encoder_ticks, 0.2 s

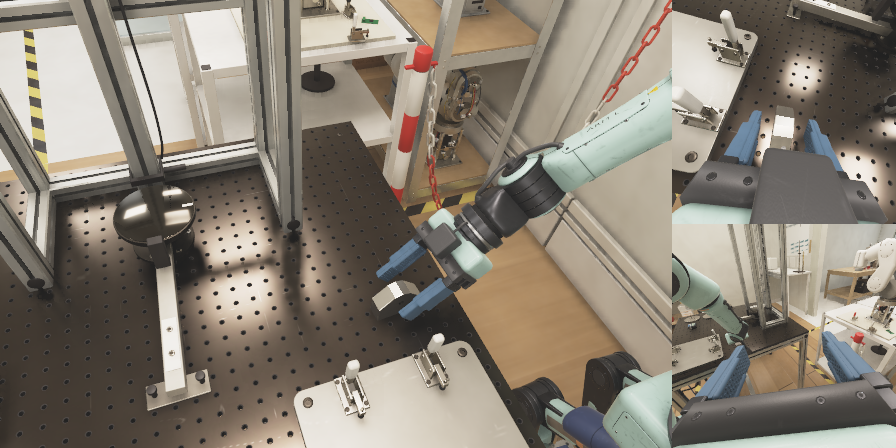R joints -27 -33 -15 134 62 41 69, 237 -71 328, 48 86 -17, 88 -46 14, 94. L joints 121 -37 91 132 -64 26 133, 212 444 40, -5 75 -66, 100 7 0, 58. Torso joints 214. Camera -100 674 596, 61 -25 -75, -33 -94 5
1745,1676,1876,3567,2751,2516,2836,94,3428,1628,3079,3547,1325,2349,3567,58,214

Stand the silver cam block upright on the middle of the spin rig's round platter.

1745,1676,1876,3567,2751,2516,2836,94,3428,1628,3079,3547,1325,2349,3566,18,214
